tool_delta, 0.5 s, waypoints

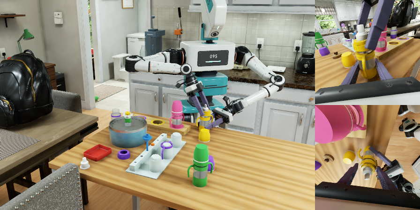R 266 594 1565, 42 87 -27, 54 0 84, 72. L 259 681 1562, -84 27 -47, -49 0 87, 56. Base. Camera 715, 0 33 94, 100 0 0

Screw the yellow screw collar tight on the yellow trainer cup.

R500501502510555532500 L500499500500500500492 B500500500
